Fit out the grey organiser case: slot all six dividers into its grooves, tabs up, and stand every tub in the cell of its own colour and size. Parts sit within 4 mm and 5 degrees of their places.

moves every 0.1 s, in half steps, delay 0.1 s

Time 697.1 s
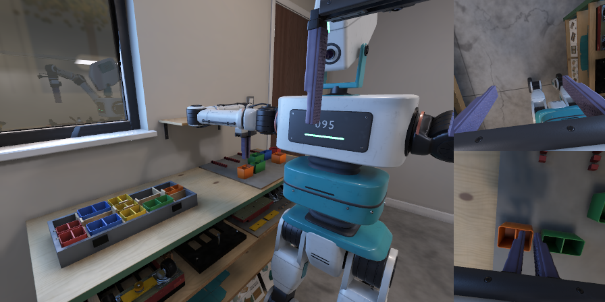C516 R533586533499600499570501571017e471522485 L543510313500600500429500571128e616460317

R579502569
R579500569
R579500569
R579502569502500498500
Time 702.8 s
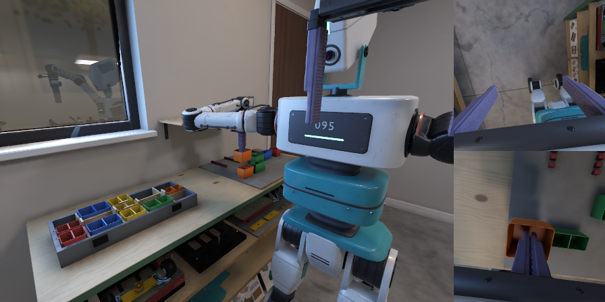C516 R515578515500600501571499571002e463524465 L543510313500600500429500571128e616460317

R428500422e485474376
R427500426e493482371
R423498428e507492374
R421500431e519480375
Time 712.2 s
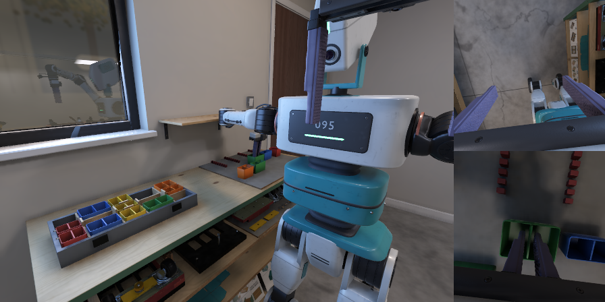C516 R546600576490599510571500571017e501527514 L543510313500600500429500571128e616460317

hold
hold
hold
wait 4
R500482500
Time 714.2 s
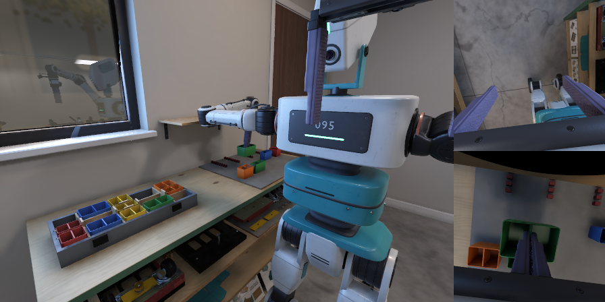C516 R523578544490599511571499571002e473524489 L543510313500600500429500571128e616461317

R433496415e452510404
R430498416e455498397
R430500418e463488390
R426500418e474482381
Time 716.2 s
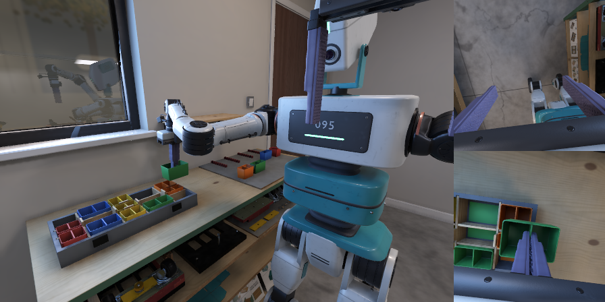C516 R435578463491599510571499571002e481529395 L543510313500600500429500571128e616460317

R412502442
R415504447
R424508454
R449518471498500502500
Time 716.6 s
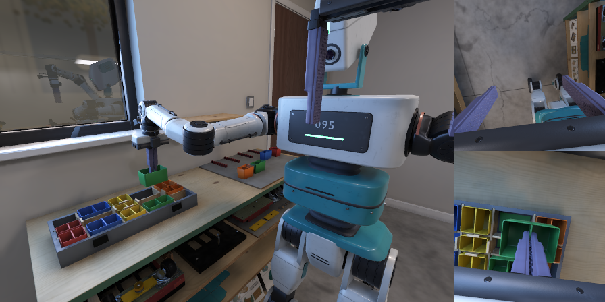C516 R419579452490599511571499571002e479529396 L543510313500600500429500571128e616460317

R475526487
R490518497
R498506500
hold
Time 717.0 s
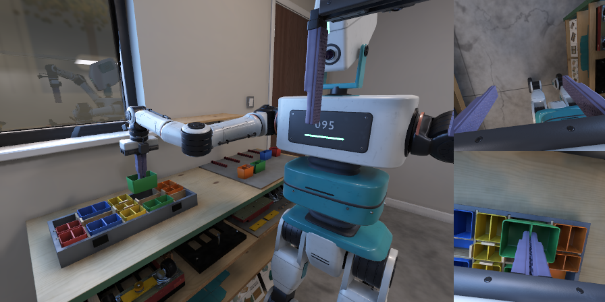C516 R413583449489599510571501571002e479531397 L543510313500600500429500571128e616460317

hold
R500504502
R500510502
R502516500
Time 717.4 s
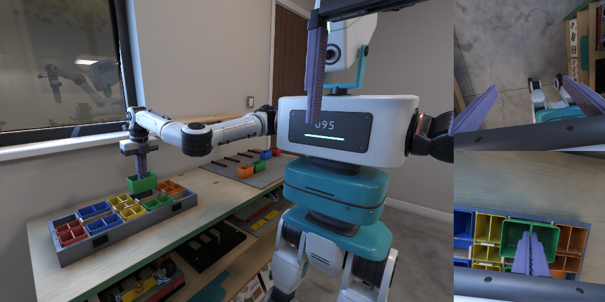C516 R413585449490599510571501571002e479531397 L543510313500600500429500571128e616460317

R502520500500498500500
R500522500
R500524500
R500528500
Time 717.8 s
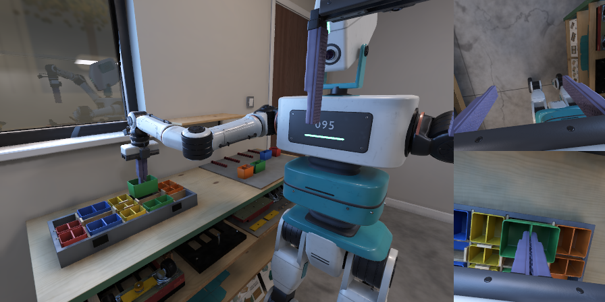C516 R413590449490599510570500571002e479534397 L543510313500600500429500571128e616460317

R500530500
R500534500
R500536500
R500534500
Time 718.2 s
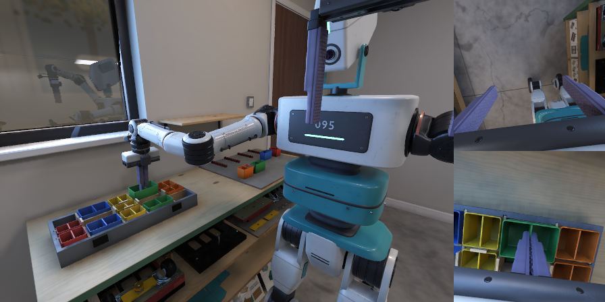C516 R414598449490599510570501571002e480538397 L543510313500600500429500571128e616460317

R500528500e500506502
R500516500
hold
hold
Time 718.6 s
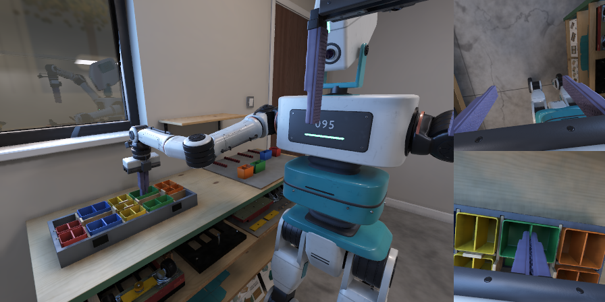C516 R413600449490599510570500571002e480539397 L543511313500600500429500571128e616460317

hold
R500502500498500500511
hold
hold
hold
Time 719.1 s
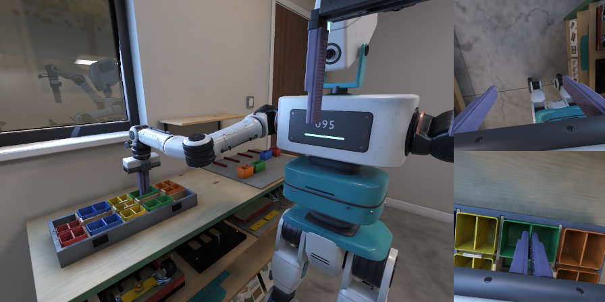C516 R414601449490599509570501571013e480539398 L543511313500600500429500571128e616460317

hold
hold
R500490500
R502472498502500500500
R508454499
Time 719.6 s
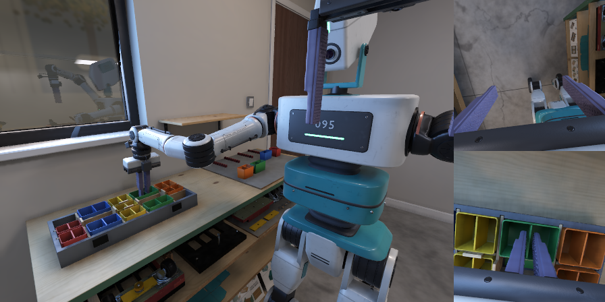C516 R414598449490599509570501571013e480538397 L543510313500600500429500571128e616460317

R516440500
R529448513
R547470533
R565488549502500500504
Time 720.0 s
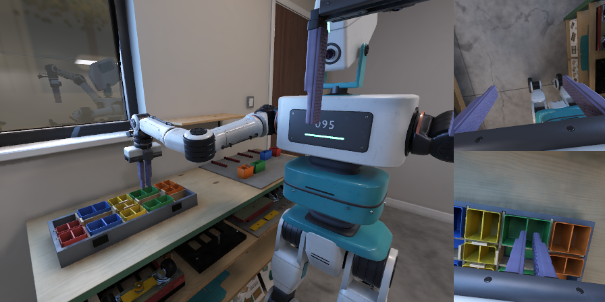C516 R420588452489599510570501571013e481534395 L543511313500600500429500571128e616460317

R576496558
R582498563e500502500
R581498567500500500500
R581498569502500500500
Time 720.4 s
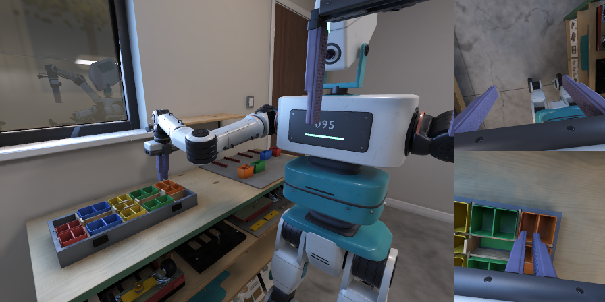C516 R436587464488599510570501571017e482535395 L543511313500600500429500571128e616460317

R581498569
R579498569
R579498569502500500500
R579498569
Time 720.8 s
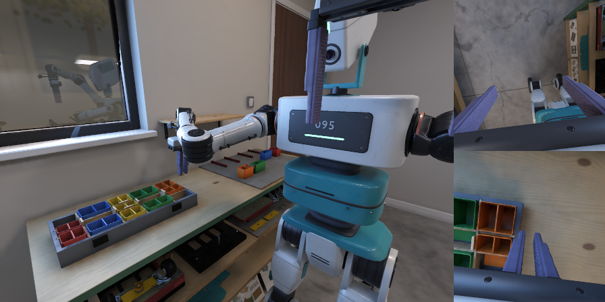C516 R453586479487599511570501571017e477536401 L543510313500600500429500571128e616460317

R579498571
R577498570502502500500
R577498570
R577498572
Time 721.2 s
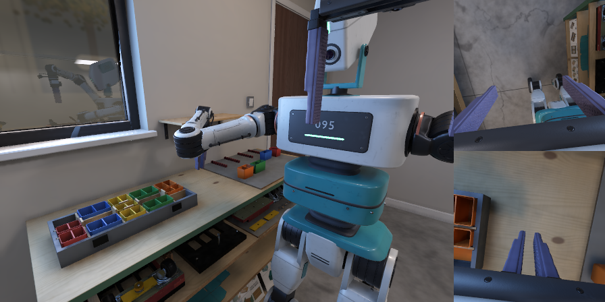C516 R471586495486598512570501571017e468535417 L543510313500600500429500571128e616460317

R575498574502500498500
R575498574502500500500e471464604
R575498574502500500500e479458608
R575500574
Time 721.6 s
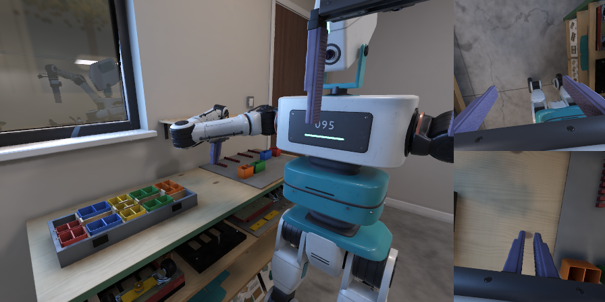C516 R490585513485598513570501571017e461529441 L543510313500600500429500571128e616460317

R572500576
R572500576502500500500
R572500576504500500500
R572500576
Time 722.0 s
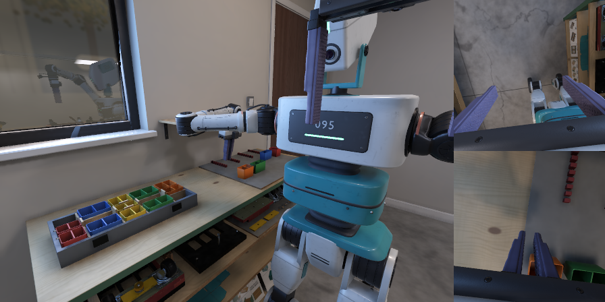C516 R506585530485598513570501571017e464526467 L543510313500600500429500571128e616460317

R572500576502500500500
R572500576
R572500576504500500500
R572500576
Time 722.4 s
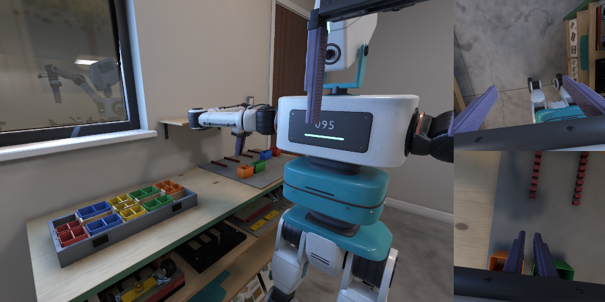C516 R520586545485598514570501572017e474524490 L543510313500600500429500571128e616460317

R572500576504502502500
R573502574
R573502574
R572500576504500500500
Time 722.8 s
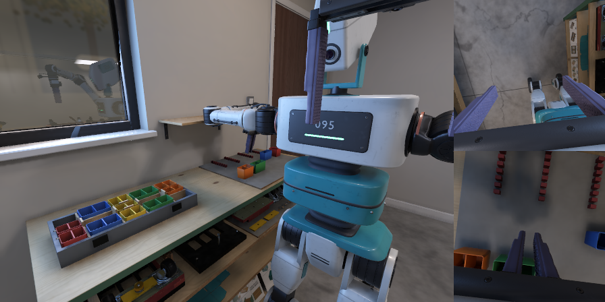C516 R539586563483597515570501571017e490524507 L543510313500600500429500571128e616460317

R574500576
R574502576
R575502574504502502500
R571504572
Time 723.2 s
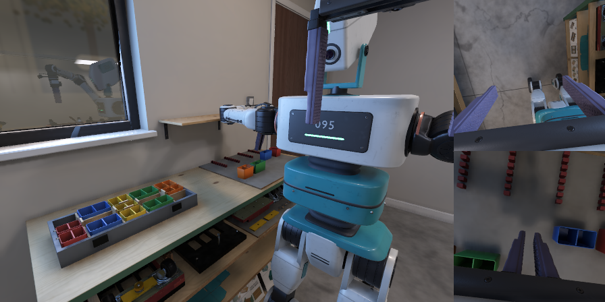C516 R553586578483597516570501571017e511523519 L543510313500600500429500571128e616460317

R567504571504500500500e602494529
R554510560504500500500
R534516542
R514518524
